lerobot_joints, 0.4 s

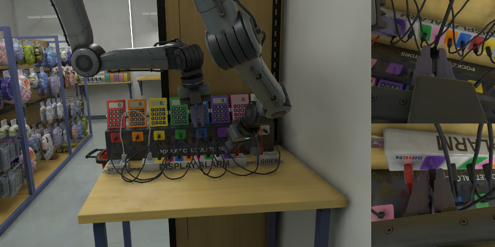R joints 21 13 -33 49 -51 -10 -10, 461 -43 863, 14 70 -70, -98 21 0, 10. L joints 9 4 -46 93 -55 -93 -28, 346 -15 974, 21 8 -97, -77 62 -12, 10. Torso joints 668. Base. Camera -306 -734 1185, 62 75 -22, 76 -65 -4
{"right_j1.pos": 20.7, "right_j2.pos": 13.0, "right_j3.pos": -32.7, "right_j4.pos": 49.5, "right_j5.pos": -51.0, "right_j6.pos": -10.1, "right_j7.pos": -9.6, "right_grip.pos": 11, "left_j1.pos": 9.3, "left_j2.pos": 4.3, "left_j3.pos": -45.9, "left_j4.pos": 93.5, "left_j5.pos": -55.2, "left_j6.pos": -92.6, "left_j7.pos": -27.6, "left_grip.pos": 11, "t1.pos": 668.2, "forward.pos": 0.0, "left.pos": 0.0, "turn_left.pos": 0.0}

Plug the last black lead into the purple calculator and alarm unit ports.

{"right_j1.pos": 21.5, "right_j2.pos": 12.1, "right_j3.pos": -34.1, "right_j4.pos": 46.2, "right_j5.pos": -49.6, "right_j6.pos": -10.7, "right_j7.pos": -10.7, "right_grip.pos": 1, "left_j1.pos": 9.1, "left_j2.pos": 4.2, "left_j3.pos": -45.9, "left_j4.pos": 93.6, "left_j5.pos": -55.2, "left_j6.pos": -92.7, "left_j7.pos": -27.6, "left_grip.pos": 0, "t1.pos": 667.8, "forward.pos": 0.0, "left.pos": 0.0, "turn_left.pos": 0.0}
